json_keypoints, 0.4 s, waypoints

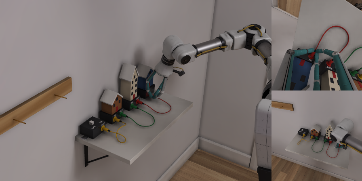R 655 -244 26, 29 1 -96, 9 100 4, 4, tips 0 -17 198, 3 -1 199, -5 3 200. Base. Camera -213 1381 1095, 44 -75 -49, -85 -53 3
{"arm": {"points": [620.6, -245.4, 141.1, 654.2, -255.7, 25.8, 656.4, -231.9, 26.7], "thumb": [0.0, -16.6, 198.3], "index": [2.7, -0.8, 198.9], "middle": [-5.1, 2.6, 199.9]}, "base": [0.0, 0.0, 0.000]}

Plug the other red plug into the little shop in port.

{"arm": {"points": [626.1, -245.0, 141.8, 659.9, -257.3, 26.4, 662.3, -229.5, 27.6], "thumb": [0.0, -9.2, 195.8], "index": [-10.1, -5.5, 193.4], "middle": [9.7, -5.5, 193.3]}, "base": [0.0, 0.1, 0.000]}
